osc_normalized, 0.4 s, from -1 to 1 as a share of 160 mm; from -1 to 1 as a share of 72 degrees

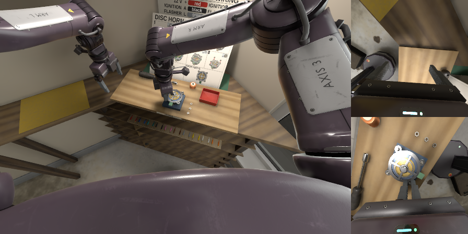R 534 5 77, 0 1 -100, -99 -15 0, 9. L 625 248 113, 0 0 -100, 92 -39 0, 110. Base. Camera 124 -4 590, 50 -5 -86, -9 -100 0

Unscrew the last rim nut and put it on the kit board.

[0.000, 0.000, 0.000, -0.005, -0.002, 0.627, 1.00, -0.001, 0.002, 0.000, 0.000, 0.000, 0.000, -1.00, 0.000, 0.000, 0.000]
